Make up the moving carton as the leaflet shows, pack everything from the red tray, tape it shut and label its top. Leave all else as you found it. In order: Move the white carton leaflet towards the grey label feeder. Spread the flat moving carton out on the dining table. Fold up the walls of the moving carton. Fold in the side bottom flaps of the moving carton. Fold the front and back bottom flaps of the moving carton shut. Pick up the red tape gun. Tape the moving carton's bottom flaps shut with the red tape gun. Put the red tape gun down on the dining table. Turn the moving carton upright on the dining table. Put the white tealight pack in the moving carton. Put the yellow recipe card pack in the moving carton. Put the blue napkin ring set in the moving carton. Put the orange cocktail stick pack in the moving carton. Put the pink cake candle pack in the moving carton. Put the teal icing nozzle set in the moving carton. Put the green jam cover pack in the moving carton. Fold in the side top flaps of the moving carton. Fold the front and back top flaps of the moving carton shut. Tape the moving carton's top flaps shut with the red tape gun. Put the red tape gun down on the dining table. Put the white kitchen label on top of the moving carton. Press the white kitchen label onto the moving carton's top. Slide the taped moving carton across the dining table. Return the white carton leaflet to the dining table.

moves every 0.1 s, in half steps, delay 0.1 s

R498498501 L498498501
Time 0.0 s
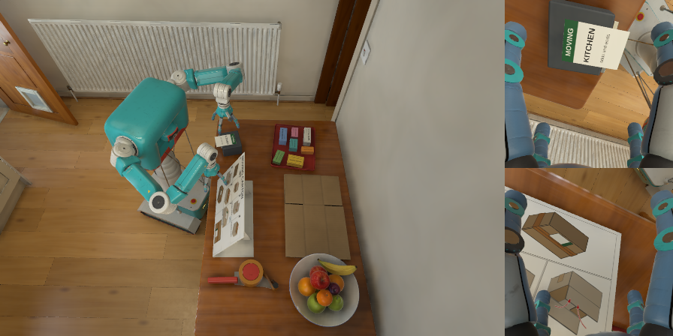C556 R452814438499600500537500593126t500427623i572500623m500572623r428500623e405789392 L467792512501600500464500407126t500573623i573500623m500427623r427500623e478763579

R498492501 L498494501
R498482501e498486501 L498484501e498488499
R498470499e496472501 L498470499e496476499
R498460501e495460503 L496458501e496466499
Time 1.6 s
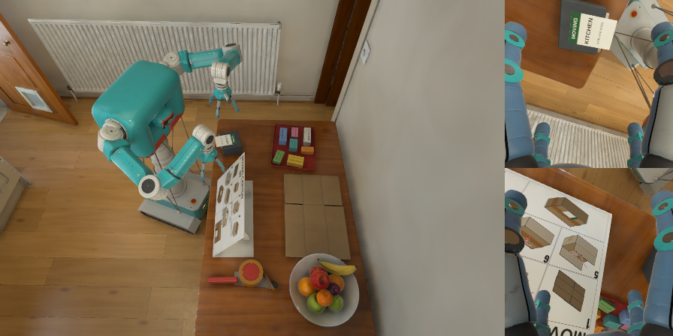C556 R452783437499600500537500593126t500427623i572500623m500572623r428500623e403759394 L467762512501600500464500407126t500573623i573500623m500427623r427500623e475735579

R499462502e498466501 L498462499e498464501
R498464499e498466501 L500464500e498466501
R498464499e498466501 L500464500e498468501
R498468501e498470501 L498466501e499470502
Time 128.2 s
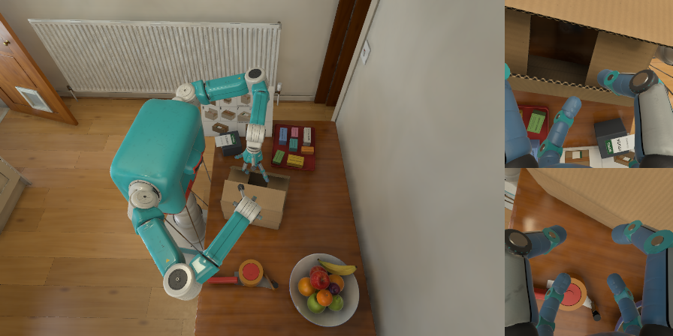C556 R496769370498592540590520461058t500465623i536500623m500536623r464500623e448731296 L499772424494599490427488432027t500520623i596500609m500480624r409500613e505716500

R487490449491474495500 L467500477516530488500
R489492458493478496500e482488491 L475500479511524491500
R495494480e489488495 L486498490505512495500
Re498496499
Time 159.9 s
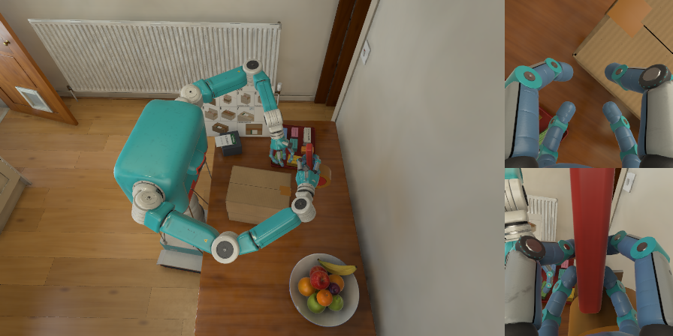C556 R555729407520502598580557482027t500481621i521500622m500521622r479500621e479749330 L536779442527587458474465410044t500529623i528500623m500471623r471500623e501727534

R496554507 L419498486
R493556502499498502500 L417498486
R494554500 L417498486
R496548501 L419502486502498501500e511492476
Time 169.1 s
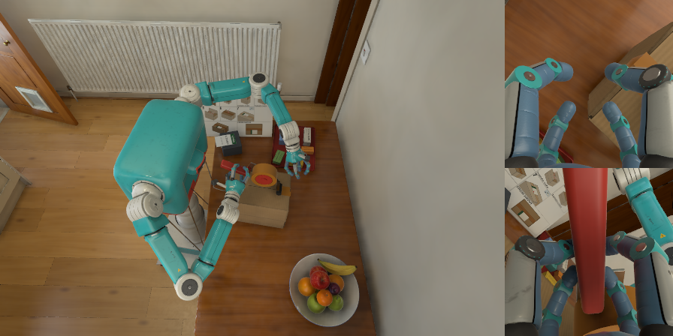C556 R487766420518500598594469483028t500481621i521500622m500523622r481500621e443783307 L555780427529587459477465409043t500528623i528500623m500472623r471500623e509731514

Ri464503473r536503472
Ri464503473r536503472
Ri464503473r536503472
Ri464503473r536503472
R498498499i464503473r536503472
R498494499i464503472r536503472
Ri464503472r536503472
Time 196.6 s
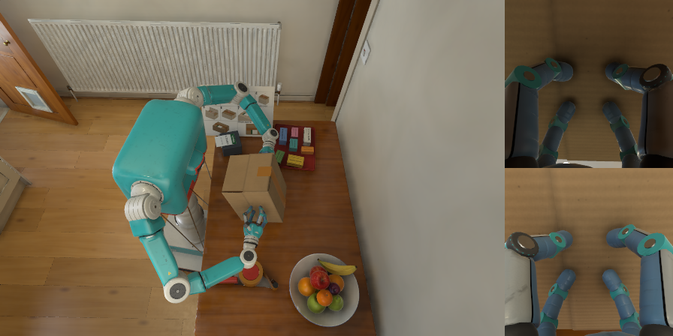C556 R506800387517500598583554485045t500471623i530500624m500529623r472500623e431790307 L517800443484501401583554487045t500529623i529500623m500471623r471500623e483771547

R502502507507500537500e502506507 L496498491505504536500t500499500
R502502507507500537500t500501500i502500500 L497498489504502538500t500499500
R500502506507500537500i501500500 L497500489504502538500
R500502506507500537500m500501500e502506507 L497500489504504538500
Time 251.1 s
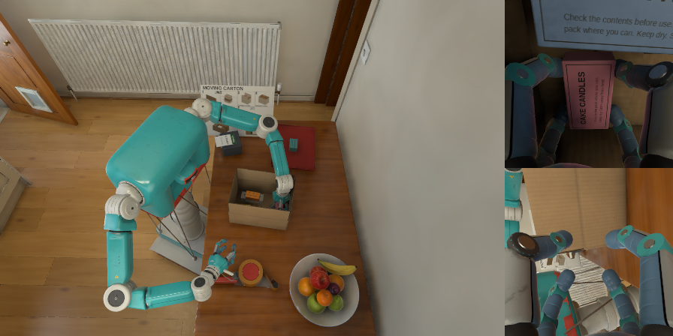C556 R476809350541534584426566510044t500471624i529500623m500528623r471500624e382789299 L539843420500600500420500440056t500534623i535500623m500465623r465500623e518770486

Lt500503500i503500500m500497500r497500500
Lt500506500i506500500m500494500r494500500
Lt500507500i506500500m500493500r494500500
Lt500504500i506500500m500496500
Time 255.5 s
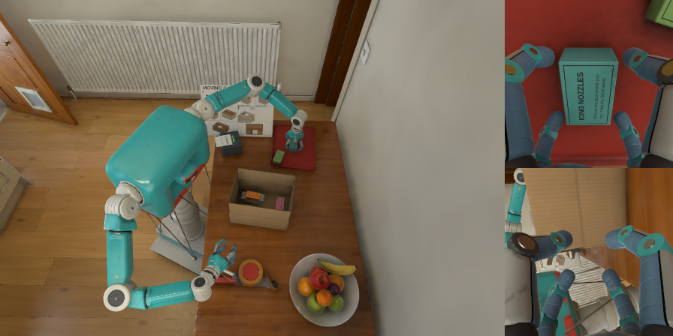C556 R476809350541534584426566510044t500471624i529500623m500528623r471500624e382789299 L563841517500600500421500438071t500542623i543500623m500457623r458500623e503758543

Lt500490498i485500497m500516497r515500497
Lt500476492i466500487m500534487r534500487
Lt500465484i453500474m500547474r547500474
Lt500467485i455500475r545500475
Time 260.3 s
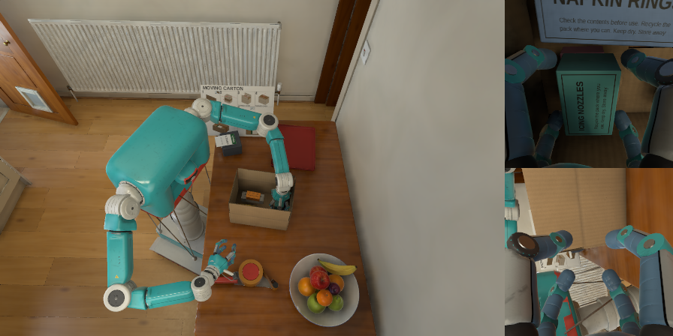C556 R476809350541534584426566510044t500471624i529500623m500528623r471500624e382790299 L538837419500600500419500442078t500545623i545500623m500455623r455500623e519766487

L499430502
L498432501
L498434501
L500434500
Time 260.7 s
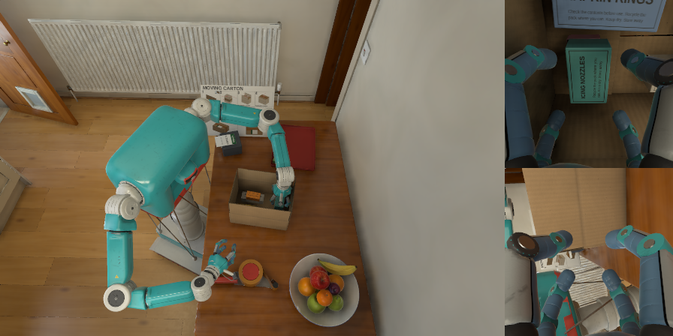C556 R476809350541534584426566510044t500471624i529500623m500528623r471500624e382790299 L538822419500600500419500442077t500545623i545500623m500455623r455500623e520759488

L498434499
L499434502
L499434502
L499434502e499460502
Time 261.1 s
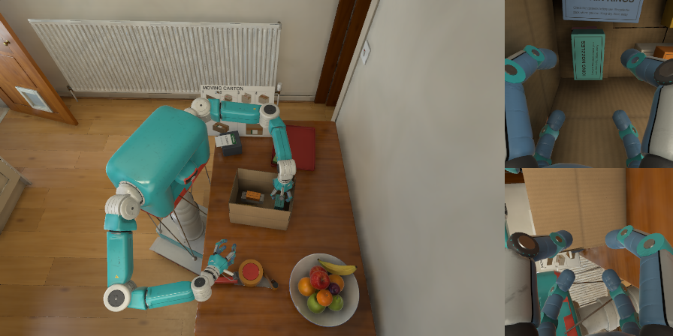C556 R476809350541534584426566510044t500471624i529500623m500528623r471500624e382790299 L538810419500600500419500441077t500545623i545500623m500455623r455500623e520753489

L497434503
L496436507t500502499i502500500m500498500r498500500
L494448523500492500500t500502499
L491458539500480500500t500501500
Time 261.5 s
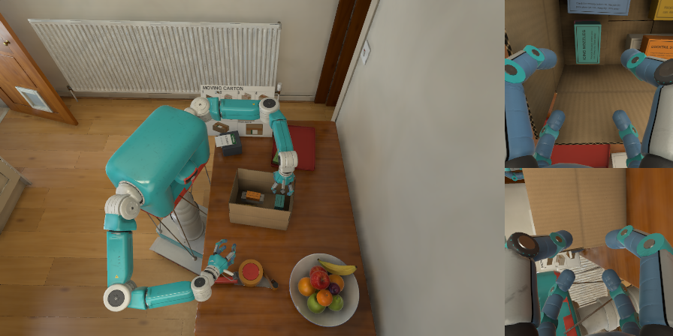C556 R476809350541534584426566510044t500471624i529500623m500528623r471500624e382789299 L537795420500600499419500441079t500546623i546500623m500454623r454500623e520744491

L489464549502464501500
L486468550502450501500
L485480554500444500500
L486492560500444500500
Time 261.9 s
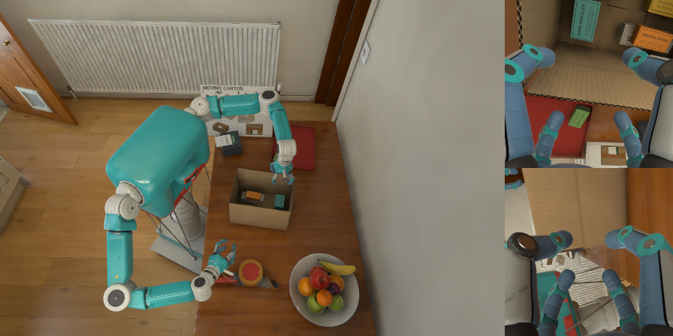C556 R476809350541534584426566510044t500471624i529500623m500528623r471500624e382789299 L536789429500600500437500423081t500547623i547500623m500453623r453500623e520741499

L485500562502444501500
L485502562502446501500
L485504562499444502500
L487504563499444502500
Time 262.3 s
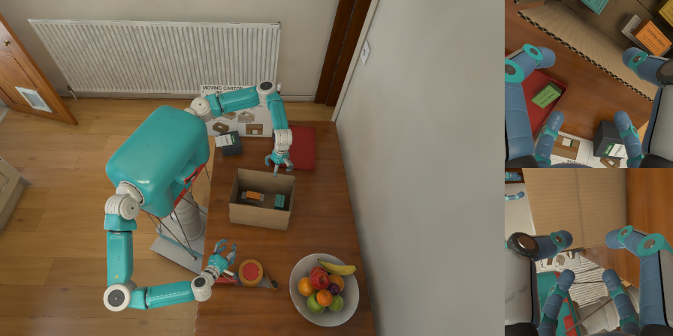C556 R476809350541534584426566510044t500471624i529500623m500528623r471500624e382789299 L532789444500600500479500402081t500547623i547500623m500453623r453500623e517739516

L489504563502444501500
L491506562502444501500
L496514559500446500500
L503522557500446500500
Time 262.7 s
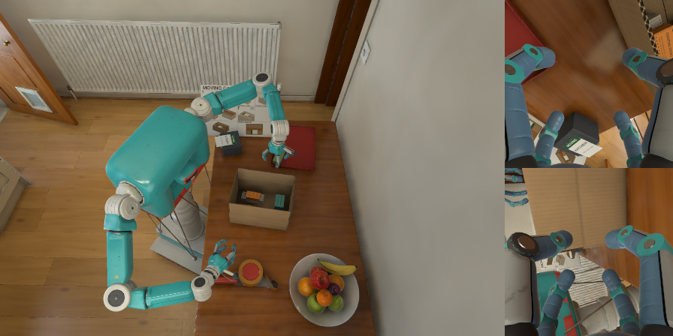C556 R476809350541534584426566510044t500471624i529500623m500528623r471500624e382789299 L530790457500600500521500402081t500547623i547500623m500453623r453500623e511739529

L508526556502444501500
L510526555502444501500
L512528555500444500500
L515532552500444500500
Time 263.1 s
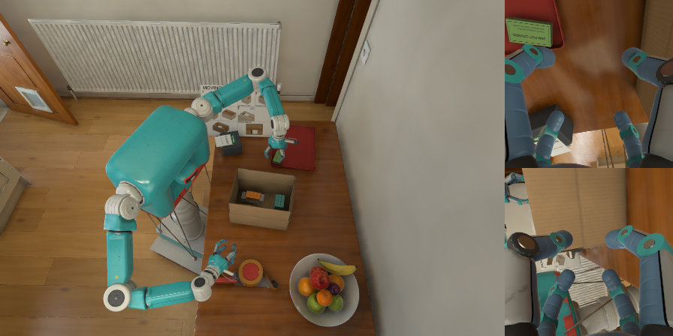C556 R476809350541534584426566510044t500471624i529500623m500528623r471500624e382789299 L532797469500600500560500420081t500547623i547500623m500453623r453500623e506739538

L517532550500446500500e478496529
L517532550500446500500
L515532550500444500500
L515534550502444501500
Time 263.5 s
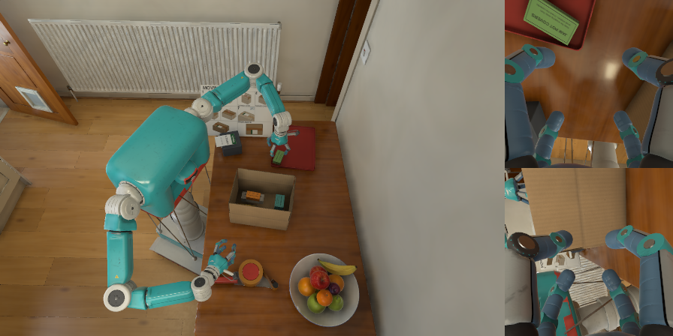C556 R476809350541534584426566510044t500471624i529500623m500528623r471500624e382790299 L536804481500600500587500451081t500547623i547500623m500453623r453500623e501739544

L517534550502446501500
L518532548500446500500
L516532548501444498500
L515534550501444498500
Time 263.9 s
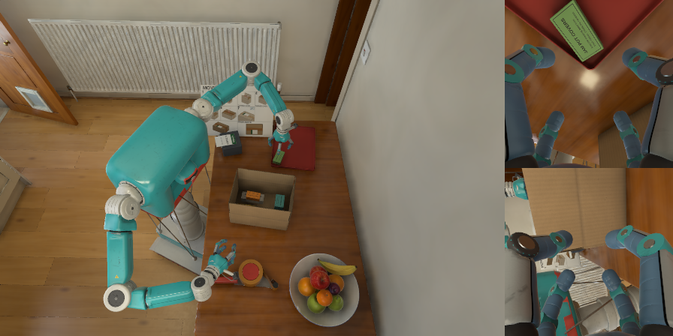C556 R476809350541534584426566510044t500471624i529500623m500528623r471500624e382790299 L540812491500600500600500492081t500547623i547500623m500453623r453500623e498740548

L516536548500446500500
L515538545500446500500
L509538534500456500500
L505540520500472500500
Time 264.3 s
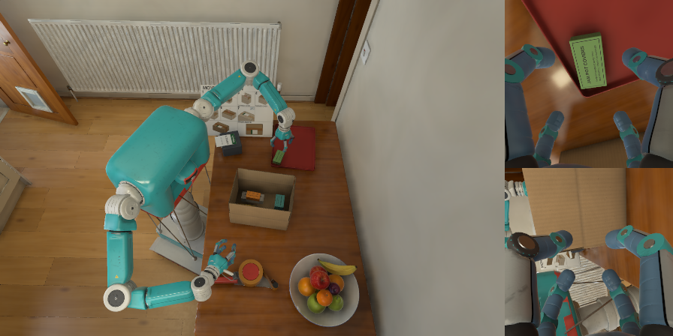C556 R476809350541534584426566510044t500471624i529500623m500528623r471500624e382790299 L543821502500600500595500532081t500547623i547500623m500453623r453500623e496742550

L505542514500486500500
L503540511
L500524506
L499506502
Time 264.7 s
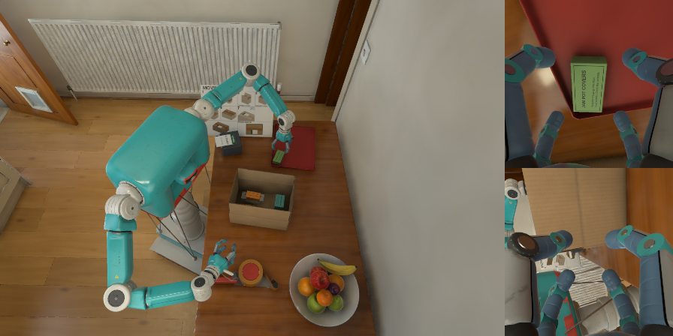C556 R476809350541534584426566510044t500471624i529500623m500528623r471500624e382790299 L544829504500600500591500541081t500547623i547500623m500453623r453500623e497745550

hold
hold
L501504490500502500500t500503500i503500500m500497500r497500500
L503514482500506500500
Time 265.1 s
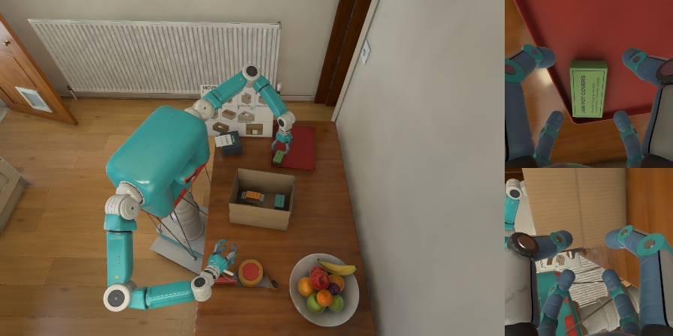C556 R476809350541534584426566510044t500471624i529500623m500528623r471500624e382790299 L545830504500600500591500540081t500547623i547500623m500453623r453500623e497746550

L504524486
L501532496
L498530499
L498526501
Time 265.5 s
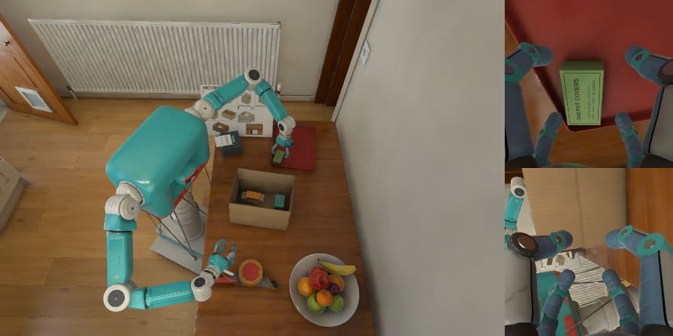C556 R476809350541534584426566510044t500471624i529500623m500528623r471500624e382790299 L545837502500600500592500538086t500550623i550500623m500450623r451500623e500750547

L500522500e508506492
L500518500
L502512499
L505510497t500495500i495500500m500505500r505500500
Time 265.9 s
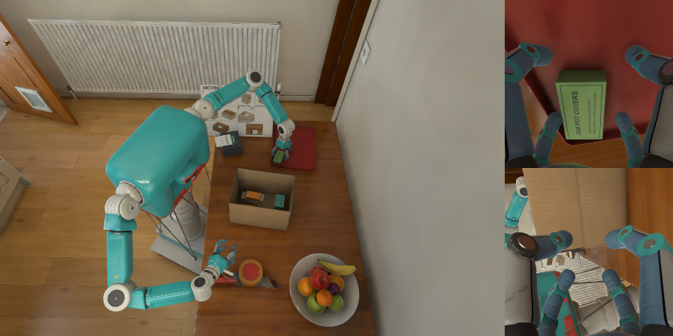C556 R476809350541534584426566510044t500471624i529500623m500528623r471500624e382789299 L545842502500600500592500538086t500550623i550500623m500450623r450500623e502752546

L507506496t500487500i487500500m500513500r513500500
L507504498
Lt500489500i489500500m500512500r511500500
L500498500t500492498i487500498m500513498r513500498
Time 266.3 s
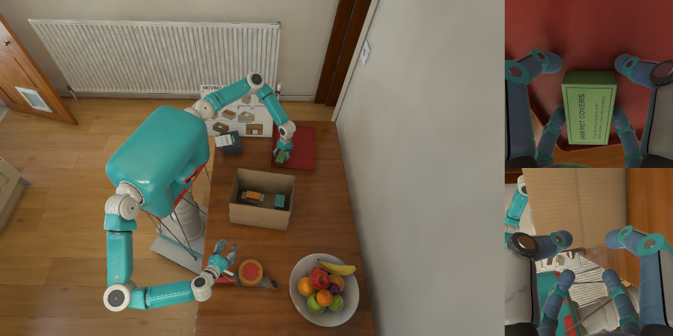C556 R476809350541534584426566510044t500471624i529500623m500528623r471500624e382789299 L547843501500600500592500538063t500537623i538500623m500461623r461500623e503753545

Lt500482494i472500490m500529490r529500490
Lt500473487i461500479m500543478r543500478
Lt500482492i471500486m500536484r537500483
Lt500494498i489500496m500525492r527500491
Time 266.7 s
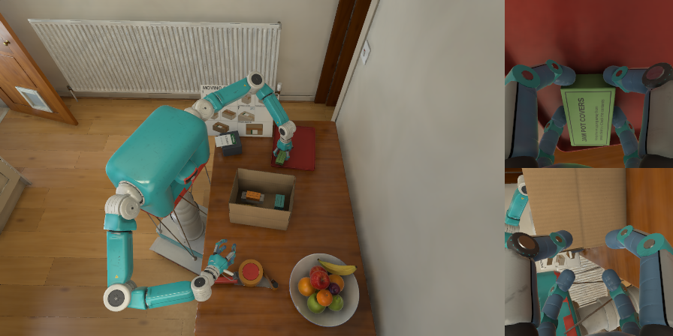C556 R476809350541534584426566510044t500471624i529500623m500528623r471500624e382789299 L547843501500600500592500538046t500523619i522500619m500464622r463500622e503753545

L498490499t500506503i502499502m499515497r517499496
L498444499t500510503i510499503m499508498r509499498
L498396493500502500500t500510503i511499503m498505499r506499499
L487380472500518500500t500507501i508500501m500504499r504500499
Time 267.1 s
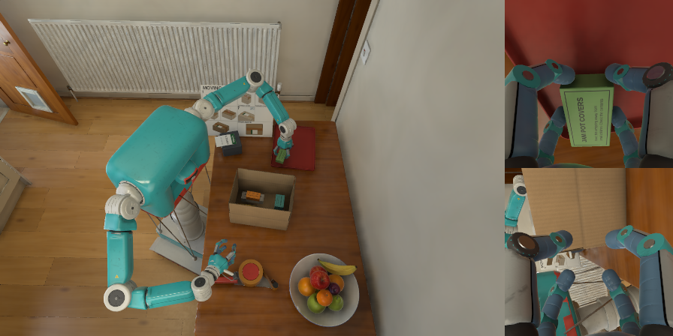C556 R476809350541534584426566510044t500471624i529500623m500528623r471500624e382789299 L547832500500600500593500538057t500532622i530500622m500462623r462500623e501748547

L475390446500534500500t500501500i501500500m500507499r507500499
L469404425500542500500t500493498i490500497m500516496r516500496
L473428432500536500500t500484495i477500492m500528491r528500491
L485466465t500481492i473500487m500535485r535500485
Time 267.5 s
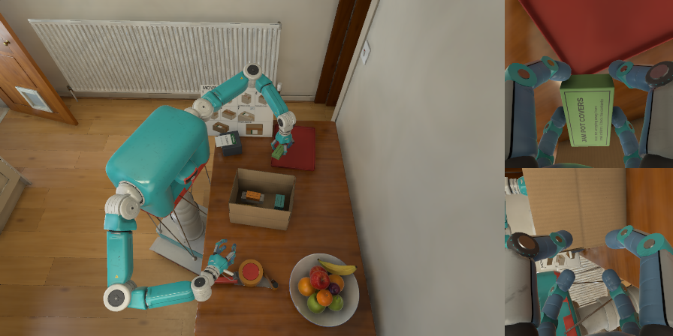C556 R476809350541534584426566510044t500471624i529500623m500528623r471500624e382789299 L542813488501600500599499514054t500530621i527500621m500463623r463500623e501742546

Lt500489496i483500493m500530489r531500489
L499498502500500500500t500499500i493500497m500521493r523500493
Lt500505502i500500501m500515496r516500496
Lt500508502i505499502m500509498r510499498
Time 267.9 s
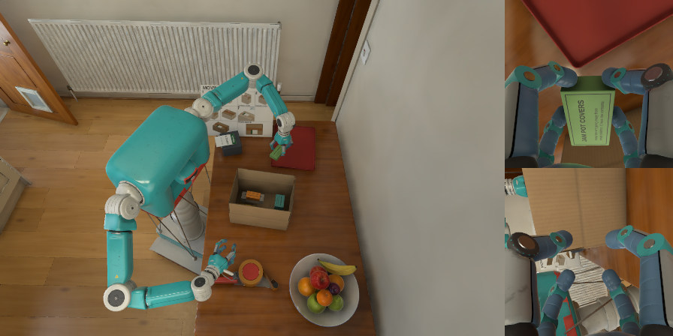C556 R476809350541534584426566510044t500471624i529500623m500528623r471500624e382789299 L541811486500600500599500510050t500526620i524500620m500463622r463500623e502742544

L495492495500502500500t500509502i508499502m500505499r506499499
L491486487500508500500t500506501m500505499r505500499
L482464460500522500500t500501500i501500500m500509498r509500498
L469436429500536500500t500492498i491500497m500517496r518500496
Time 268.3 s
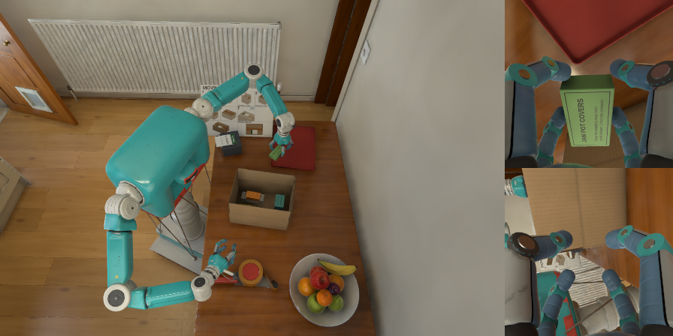C556 R476809350541534584426566510044t500471624i529500623m500528623r471500624e382789299 L540809483500600500600500505059t500534622i531500622m500462623r462500623e502741544

L472442436500532500500t500484495i479500492m500529490r529500490
L487472472t500483493i477500489m500533487r534500486
L497494497t500492497i486500494m500528490r528500490
Lt500501500i495500498m500520494r520500494
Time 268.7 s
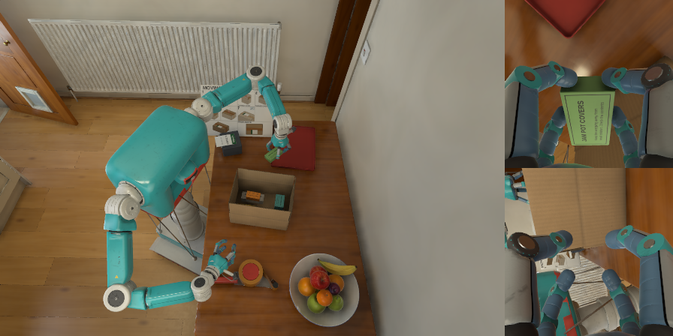C556 R476809350541534584426566510044t500471624i529500623m500528623r471500624e382789299 L536801473500600500599500488048t500524619i523500619m500463622r463500622e506740538

Lt500506502i501500501m500513497r514500497
L499496498t500509503i507499502m500507499r508499499
L492484483500508500500i507499502m500506499r507499499
L484468467500518500500t500503501i504500501m500508499r508500499
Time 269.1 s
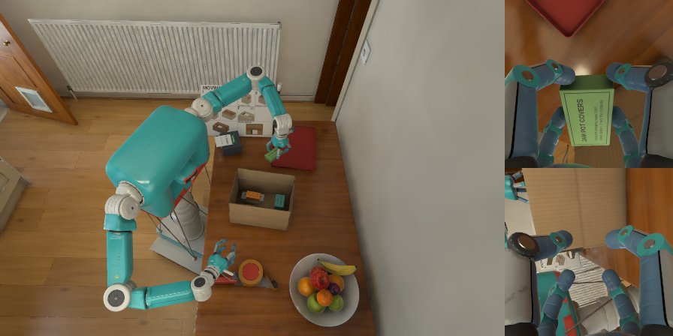C556 R476809350541534584426566510044t500471624i529500623m500528623r471500624e382789299 L535800471500600500599500486057t500533622i528500621m500462623r462500623e507740537

L479460457500522500500t500496499i496500499m500514497r514500497
L481466462500518500500t500489496i486500495m500523493r523500493
L491482481500510500500i486500495m500523493r524500493
Lt500495498i492500497m500521494r521500493
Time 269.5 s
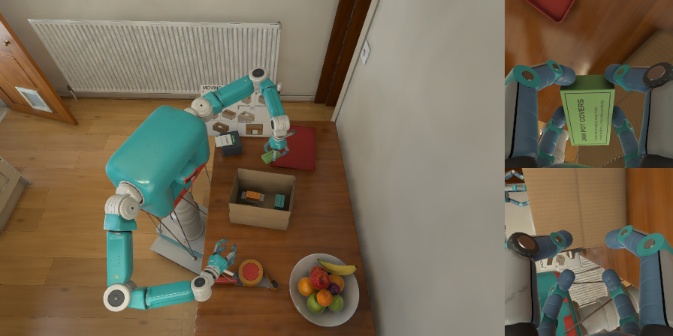C556 R476809350541534584426566510044t500471624i529500623m500528623r471500624e382789299 L532794464500600500596500474050t500526620i524500620m500463622r463500623e509739532

Lt500502501i499500500m500515496r516500496
L498496499t500506502i504500501m500509498r510500498
L497494497500502500500t500507502i506500502m500507499r508500499
L490488485500508500500i506500502m500506499r506500499
